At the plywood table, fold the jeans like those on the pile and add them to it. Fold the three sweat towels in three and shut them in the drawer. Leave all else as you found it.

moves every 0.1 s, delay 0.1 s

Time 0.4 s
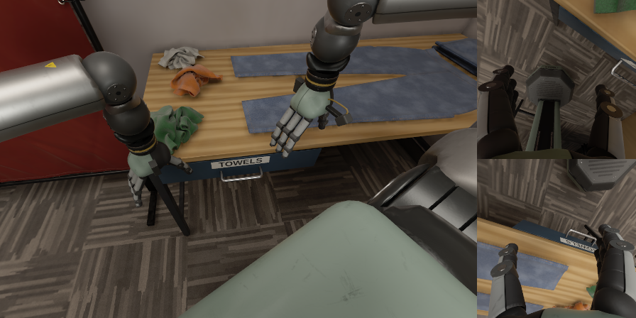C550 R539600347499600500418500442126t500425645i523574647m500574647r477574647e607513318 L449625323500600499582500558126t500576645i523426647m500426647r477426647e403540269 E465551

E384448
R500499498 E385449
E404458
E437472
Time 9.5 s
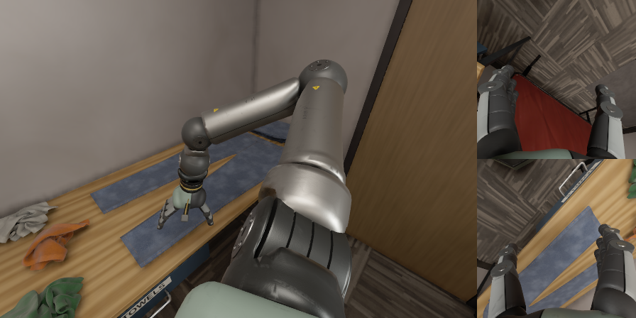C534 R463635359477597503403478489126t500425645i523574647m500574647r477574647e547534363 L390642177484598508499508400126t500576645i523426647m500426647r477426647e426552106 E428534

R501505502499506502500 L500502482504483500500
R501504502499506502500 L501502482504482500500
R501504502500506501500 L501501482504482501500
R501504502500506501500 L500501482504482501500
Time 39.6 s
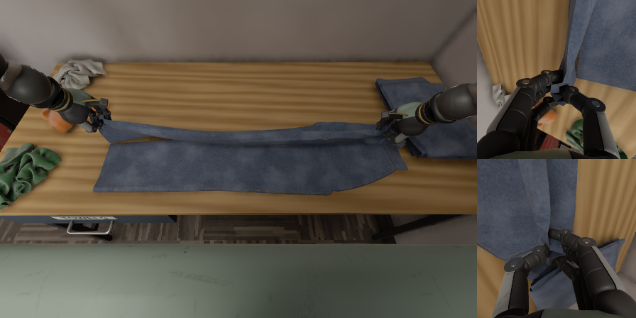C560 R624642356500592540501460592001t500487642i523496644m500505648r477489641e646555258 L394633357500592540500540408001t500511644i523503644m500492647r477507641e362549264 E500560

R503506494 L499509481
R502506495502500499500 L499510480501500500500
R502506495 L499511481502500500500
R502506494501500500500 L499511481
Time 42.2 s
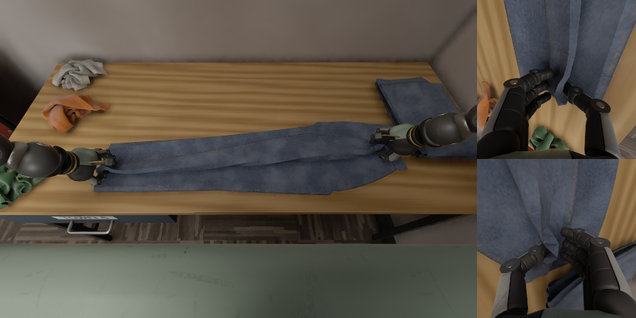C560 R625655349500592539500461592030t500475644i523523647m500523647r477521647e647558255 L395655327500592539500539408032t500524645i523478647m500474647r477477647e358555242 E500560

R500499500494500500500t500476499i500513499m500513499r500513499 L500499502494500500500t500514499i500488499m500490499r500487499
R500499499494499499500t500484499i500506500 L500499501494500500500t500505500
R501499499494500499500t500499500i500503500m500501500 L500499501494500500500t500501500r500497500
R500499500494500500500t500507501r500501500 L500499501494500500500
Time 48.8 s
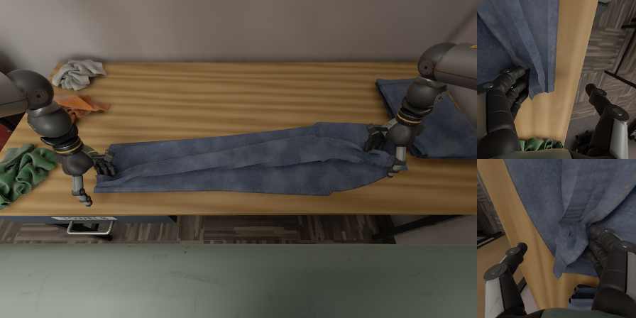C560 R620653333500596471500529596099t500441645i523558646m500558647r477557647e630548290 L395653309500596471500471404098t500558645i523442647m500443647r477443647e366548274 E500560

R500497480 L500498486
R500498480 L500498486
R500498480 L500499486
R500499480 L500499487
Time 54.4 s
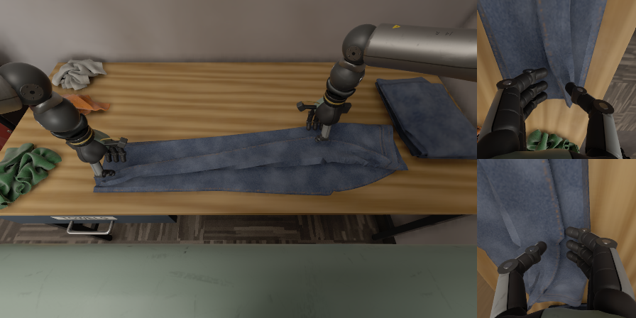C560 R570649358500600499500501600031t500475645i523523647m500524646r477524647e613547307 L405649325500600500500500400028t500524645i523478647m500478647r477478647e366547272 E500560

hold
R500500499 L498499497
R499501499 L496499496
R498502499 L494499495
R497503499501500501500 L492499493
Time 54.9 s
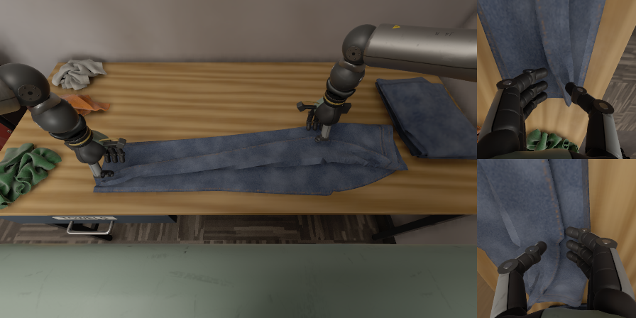C560 R570649358500600499500501600031t500475645i523523647m500524646r477524647e613547307 L404649325500600500500500400028t500524645i523478647m500478647r477478647e365548271 E500560

R497504499 L491500492
R498503499 L491500493
R498503500 L491500493
R497504500 L491500493
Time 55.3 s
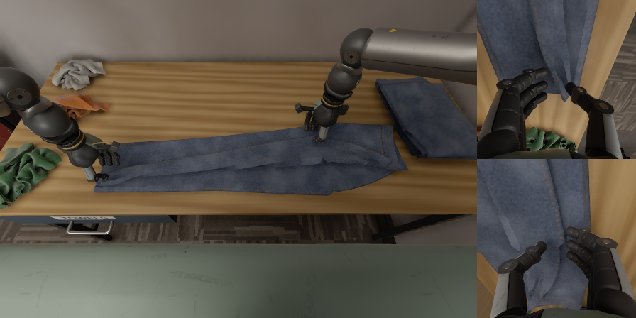C560 R568651358499600500500500600031t500475645i523523647m500524646r477524647e613548307 L400649322500600500500500400028t500524645i523478647m500478647r477478647e363548266 E500560

R497506499 L492502493
R498507499e496501504 L493505494501501500500
R499508499 L496508496
R499509499 L497510497500500500500
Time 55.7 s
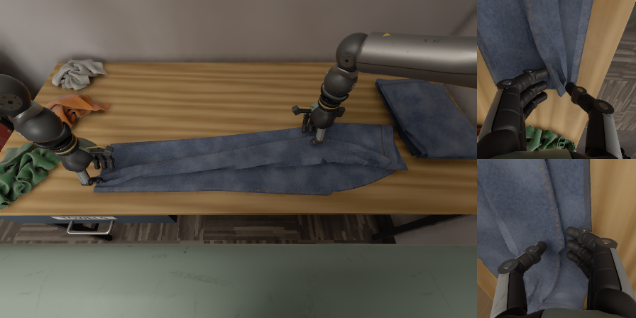C560 R567654359499600500500500600031t500475645i523523647m500524646r477524647e611549308 L396651319500600500500500400028t500524645i523478647m500478647r477478647e362550262 E500560

R500509499 L498509498
R500506500 L499507498
R500504499 L500505498
R500503498 L500503498
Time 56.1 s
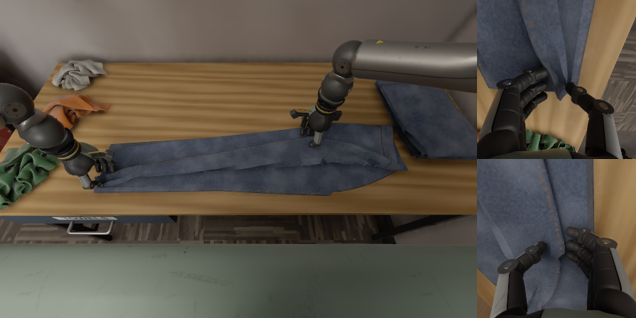C560 R566658359499600500500500600031t500475645i523523647m500524646r477524647e610551309 L395656319500600500499500400028t500524645i523478647m500478647r477478647e362551262 E500560

hold
R501500499
R501500499
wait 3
R501500499
Rt500499501 L501499499
hold
hold
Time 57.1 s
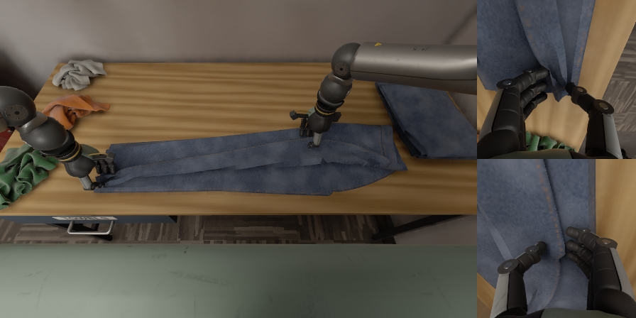C560 R566659359499600500500500600031t500475645i523523647m500524646r477524647e610552309 L395657319500600500500500400028t500524645i523478647m500478647r477478647e362551262 E500560

Rt500503500i500496500m500497500r500497500 Lt500496500i500504500m500503500r500503500
Rt500506500i500495500m500495500r500495500 Lt500495500i500505500m500505500r500505500
Ri500495500 Lt500495500i500505500
Rt500506500i500495500m500495500r500495500 Lt500495500i500505500m500505500r500505500
Rt500506500i500495500m500495500r500495500 Lt500495500i500505500m500505500r500505500
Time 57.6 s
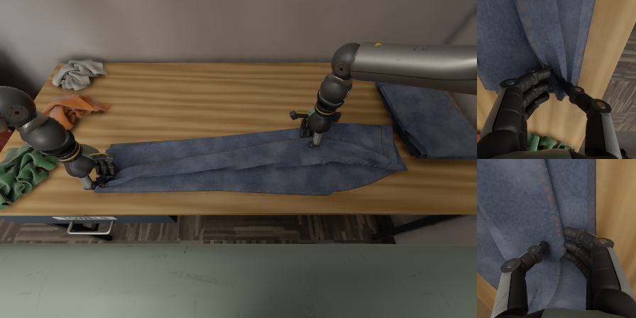C560 R567659359499600500500500600023t500479645i523519647m500519646r477520647e610552309 L395657319500600500500500400020t500520645i523482647m500482647r477482647e362551262 E500560

Rt500506500i500495500r500495500 Lt500495500i500505500m500505500r500505500
Rt500506500i500494500m500495500r500495500 Lt500495500i500506500m500505500r500505500
Rt500506500i500494500m500495500r500495500 Lt500495500i500506500m500505500r500505500
Rt500506500i500494500m500495500r500495500 Lt500495500i500506500m500505500r500505500
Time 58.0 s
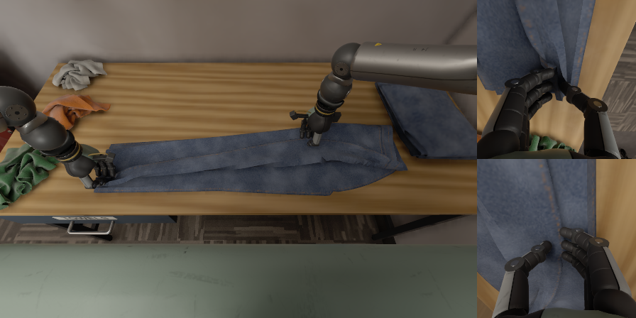C560 R566659359499600500500500600013t500484646i523513647m500515647r477514647e610552309 L395657319500600500500500400009t500514645i523488647m500488647r477488647e362551262 E500560

Rt500507499i500494500m500495500r500495500 Lt500495500i500506500m500505500r500505500
Rt500507499i500494500m500494500r500494500 Lt500495500i500506500m500505500r500505500
Rt500508499i500494500m500494500r500494500 Lt500495500i500506500m500506500r500505500
Rt500502499i500494499m500493499r500494499 Lt500494500i500506500m500507500r500505500
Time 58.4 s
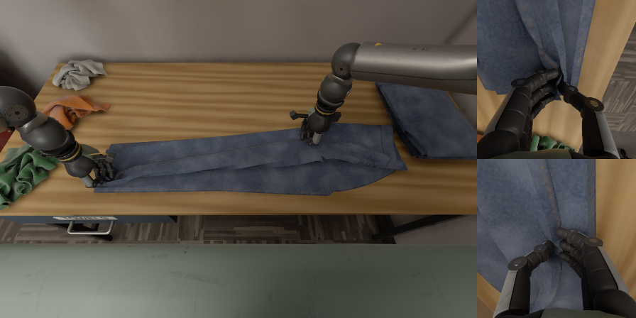C560 R566659359499600500500500600007t500487646i523507647m500512648r477509647e610552309 L395657319500600500500500400001t500510646i523494647m500491648r477493647e362551262 E500560

Ri500494499m500492498r500493499 Lt500493499i500505499m500508499r500506500
Rm500496498r500493499 Lt500491496i500505498m500507497r500504498
Rt500504499i500499500r500496500 Lt500478488i500511495m500515493r500510495
Rt500517493i500494497m500492497r500494497 Lt500467479i500517491m500522489r500515492
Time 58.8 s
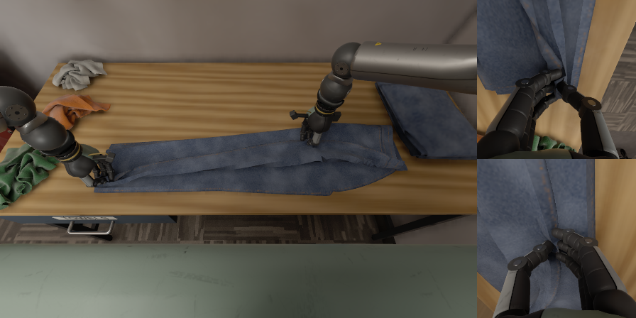C560 R566659359499600500500500600005t500486646i523502647m500509647r477504647e610552309 L395657319500600500500500400000t500509646i523499646m500491649r477499646e362551262 E500560

Rt500528484i500488493m500485493r500489493 Lt500465476i500517491m500525487r500515492
Rt500535477i500483490m500480490r500484490 L501499499t500468477i500512493
Rt500530479 Lr500504497
Rt500522485i500492496m500481491r500493496 Lr500501500
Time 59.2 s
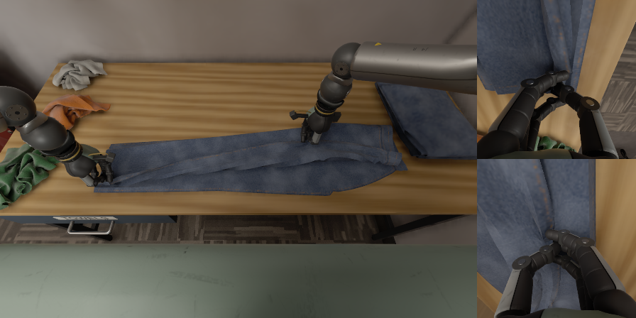C560 R566659359499600500500500600000t500502639i523490640m500509647r477492640e610552309 L395657319500600500500500400000t500504644i523510641m500488649r477514638e362551263 E500560

Rt500517489i500498500r500498500 Lt500472479i500503498r500499501
Rt500516489m500476490
R501499499t500517488i500499500m500474489r500499501 Lt500474481
Rt500520486i500498499m500471488r500496499
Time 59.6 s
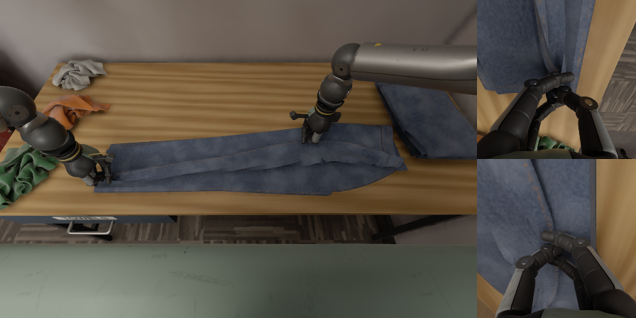C560 R567659359500600500500500600000t500503640i523486639m500513649r477488639e610552309 L395657319500600500500500400000t500499642i523516638m500485650r477513638e362551262 E500560

Rt500521486 Lt500476482
Rm500470487
Rt500521485 Lm500532486
Rt500521484 Lr500501500
R501498499m500469486 L501498500t500475481
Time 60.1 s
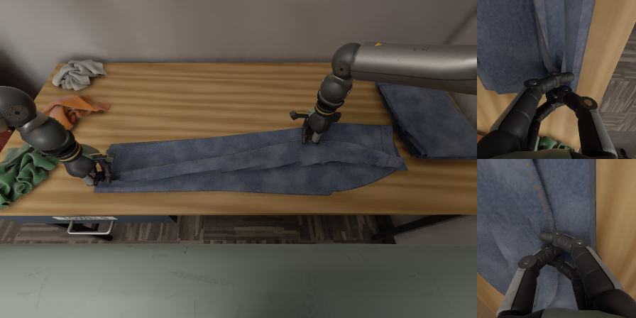C560 R567659359499600500500500600000t500505641i523484638m500513650r477485638e610552309 L395657319500600500500500400000t500499642i523516638m500485650r477513638e362551263 E500560

R501496497 L501496500
R500494496 L501495499
R500492496 L501496498
R501492496 L500496499
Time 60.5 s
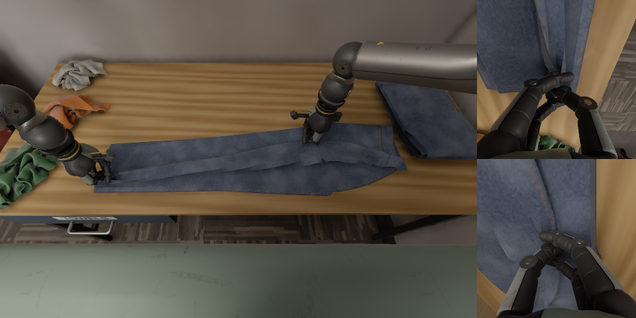C560 R567658358499600500500500600000t500505641i523484638m500514650r477484638e611551308 L395656319500600500499500400000t500499642i523516638m500485650r477514639e362551262 E500560

R501492497 L500496499
R500492497 L500496499m500533486
R500492496t500489504i500520509m500490497r500520509 L501496499
R501494496m500490496 L501496499
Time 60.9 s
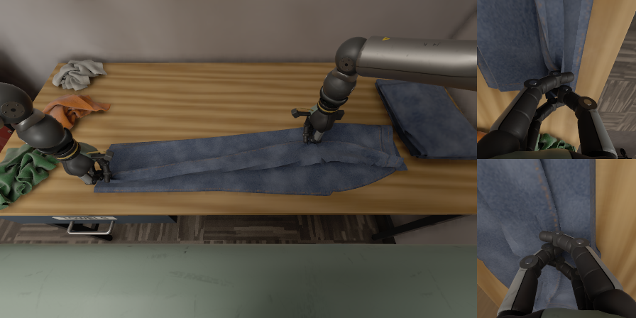C560 R567654357499600500500500600000t500505641i523484638m500514650r477484638e612550307 L395654319500600500500500400000t500498643i523516638m500484650r477514638e362551262 E500560

Rt500490503 Lm500535485r500501500
hold
Lt500479484
hold
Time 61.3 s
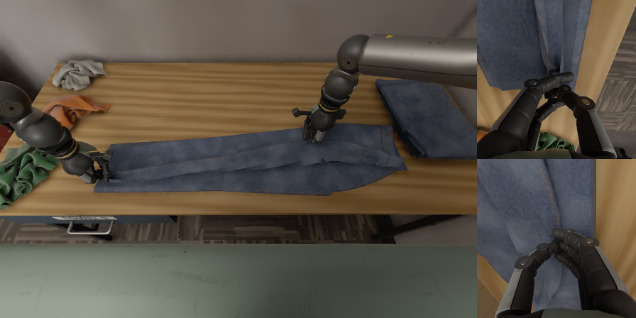C560 R567653356499600500500500600000t500495645i523503646m500510649r477503646e613549307 L395653319500600500500500400000t500495641i523516638m500483651r477515639e361551262 E500560

Lm500536484
Rt500512494i500495498m500490496r500494498
Rt500518490i500491496m500486494r500491496
hold
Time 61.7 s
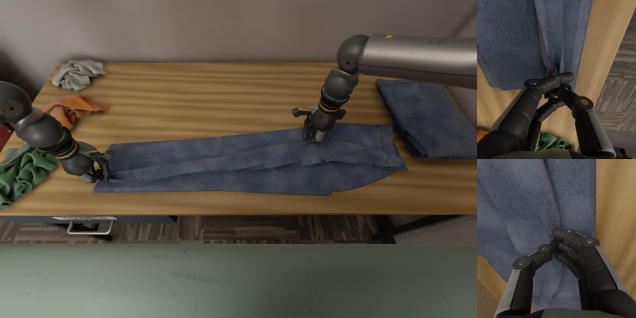C560 R567653356499600500500500600000t500496644i523502646m500508648r477502646e613549307 L395654319500600500500500400000t500495641i523516638m500482652r477515639e362551262 E500560

Rt500509495i500498499m500489496r500498499
Rt500507496
Rt500506497i500502501r500502501
Rt500508496m500488495
Rm500487495
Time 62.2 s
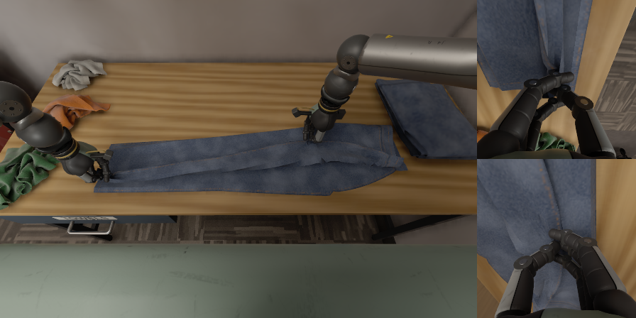C560 R567653356499600500500500600000t500498643i523498644m500510649r477498644e613549307 L395654319500600500500500400000t500494641i523516638m500482652r477515639e362551262 E500560

Rt500508496m500488495
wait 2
R502499497
R503499495t500501498i500506501m500494496r500506501
R504499494t500487501i500518503m500506498r500518503
R505500495t500477501i500522502m500515498r500522502
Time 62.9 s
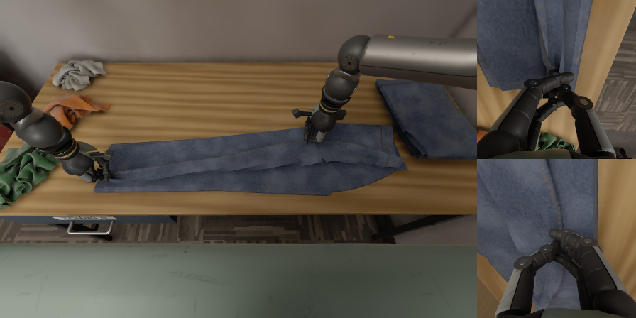C560 R567653355499600500500500600000t500497643i523499644m500510648r477499644e614549306 L395654319500600500500500400000t500494642i523516638m500482652r477515639e362551262 E500560

R504500495500501500500t500476501i500519501m500516499r500520501
R504500494t500483501i500515500r500515500
R504500494
R504501494
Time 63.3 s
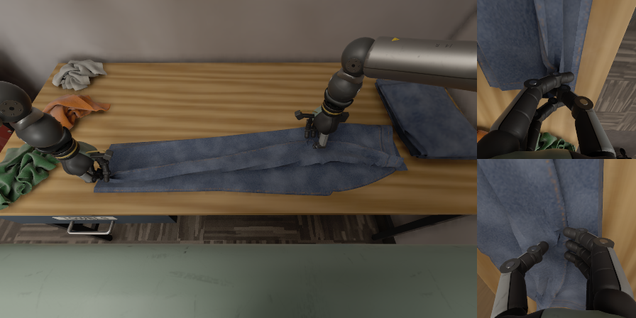C560 R569653353500600500501500600030t500476645i523521646m500524646r477522646e616549305 L395654319500600500500500400000t500494641i523516638m500481652r477515639e361551262 E500560

R504502495
R503503495
R503504496
R503505497
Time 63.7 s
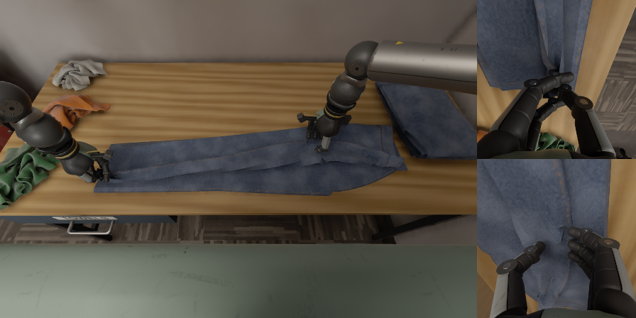C560 R570654351500600500501500600036t500472645i523526646m500526646r477526646e617550304 L395654319500600500500500400000t500495642i523516638m500482652r477515638e361551262 E500560

R502505498
R502505498
R502505497
R502504497e498499502 Le501500501
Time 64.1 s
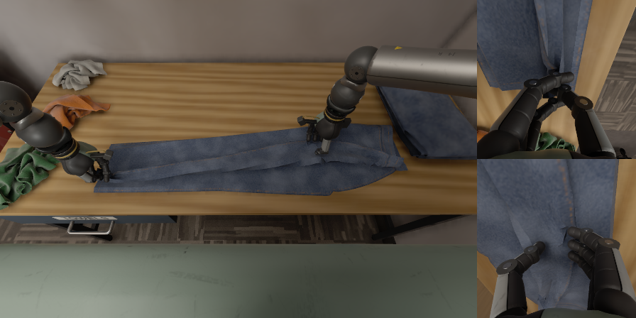C560 R571657351500600500501500600036t500472645i523526646m500526646r477526646e618551303 L395654319500600500500500400000t500494642i523516638m500482652r477515639e362551262 E500560

R501502498
hold
R501500499
hold
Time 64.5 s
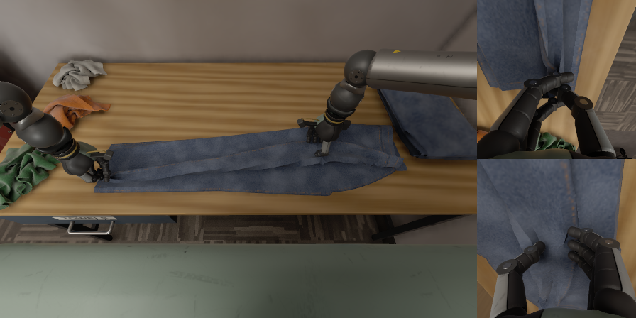C560 R571658350500600500501500600036t500472645i523526646m500526646r477526646e618551303 L395654319500600500500500400000t500494641i523516638m500482652r477515638e362551262 E500560

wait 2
R500500499
hold
R501500499t500499500
R501500499
hold
R500501499
hold
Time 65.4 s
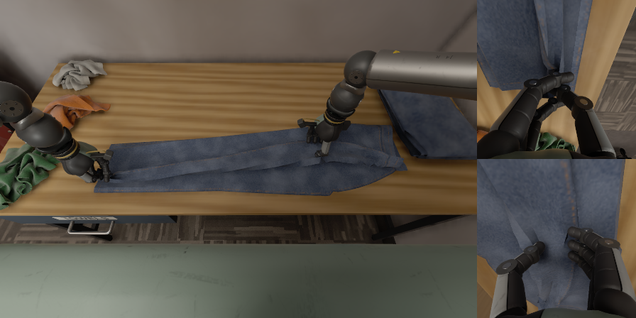C560 R571658350500600500501500600036t500472645i523526646m500526646r477526646e617551303 L395654319500600500500500400000t500493641i523516638m500481652r477515638e362551262 E500560

R501500499
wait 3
Rt500502500i500498500m500498500r500498500
Rt500505500i500496500m500496500r500496500
hold
Rt500505500i500496500m500496500r500496500
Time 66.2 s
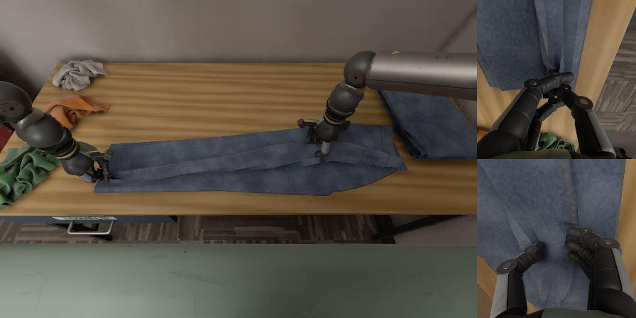C560 R571659350500600500501500600034t500473645i523525646m500525646r477525646e617551303 L395654319500600500500500400000t500494642i523516638m500482652r477515638e362551262 E500560

R500501499t500505500i500495500m500496500r500496500
Rt500505500m500496500r500496500
Rt500505500i500495500m500495500r500496500
Rt500505500i500495500m500495500r500496500
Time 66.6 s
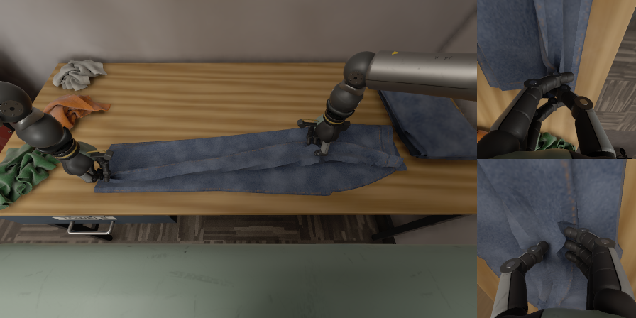C560 R571659350500600500501500600024t500478645i523521646m500520646r477521646e617551304 L395654319500600500500500400000t500494641i523516638m500481652r477515638e361551262 E500560

Rt500505500i500495500m500495500r500496500
Rt500505500i500495500m500495500r500495500
R501500499t500506500i500495500m500495500r500495500
Rt500506500i500495500m500495500r500495500
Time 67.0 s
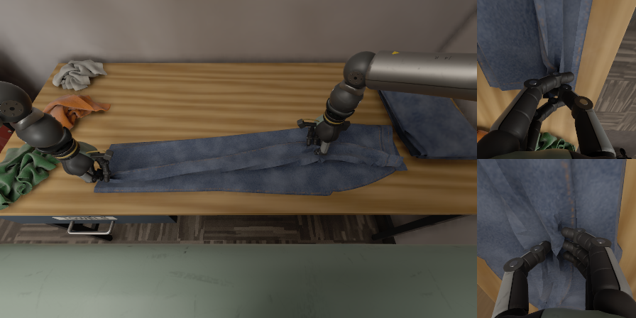C560 R571659350500600500501500600015t500483645i523516647m500516647r477517647e617551304 L395654319500600500500500400000t500495642i523516638m500482652r477515638e362551262 E500560

Rt500506500i500495500m500494500r500495500
Rt500507499i500494500m500493499r500495500
R501501499t500502499i500494500m500492499r500494500
Ri500493500m500496499r500494500
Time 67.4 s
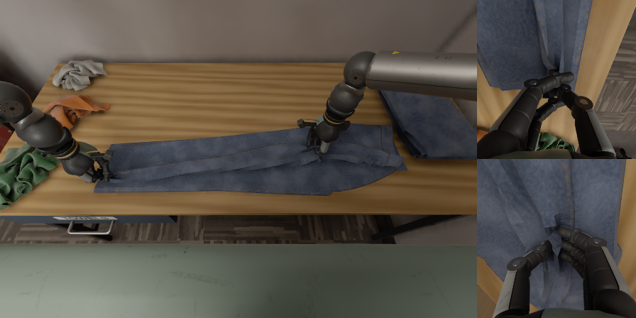C560 R571659350500600500501500600011t500486646i523511647m500514648r477513647e617551304 L395654319500600500500500400000t500494642i523516638m500482652r477515638e362551262 E500560

Ri500493499m500498499r500494500
Ri500493499r500493499
R501500498i500493499r500493499
Rr500493499
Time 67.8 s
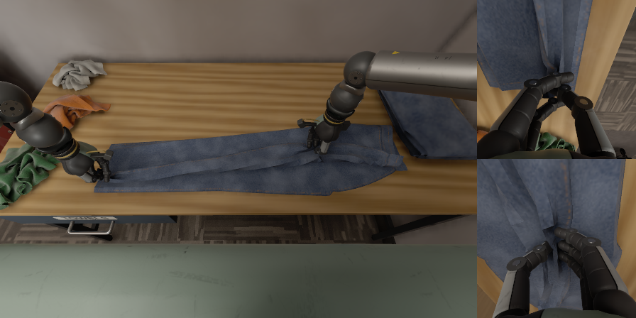C560 R571659350500600500501500600007t500486645i523506647m500510647r477507648e617551304 L395654319500600500500500400000t500494642i523516638m500482652r477515638e362551262 E500560

R500501499t500506498i500496498m500496499r500497498
Rt500513495i500494497m500493498r500494497
Rt500519491i500491495m500490496r500492495
R501500498r500492496
